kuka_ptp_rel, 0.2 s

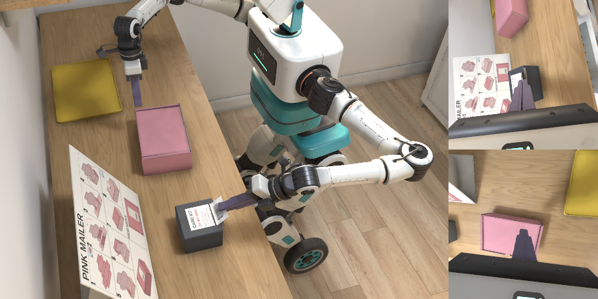R joints 115 13 -105 64 -61 88 57, 547 -56 162, 1 11 -99, -15 -98 -11, 0. L joints 101 113 -102 124 -72 42 -103, 427 390 97, 69 -40 -60, -64 6 -77, 0. Torso joints 266. Base. Camera 747 1175 1199, -26 -65 -72, -93 37 1

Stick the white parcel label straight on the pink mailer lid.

R: PTP_REL {A1 -0.07, A2 -0.06, A3 -0.01, A4 -0.16, A5 0.00, A6 0.02, A7 -0.09}
L: PTP_REL {A1 -0.01, A2 -0.10, A3 0.06, A4 -0.06, A5 -0.02, A6 0.04, A7 0.09}
L: GRIP(0.0)
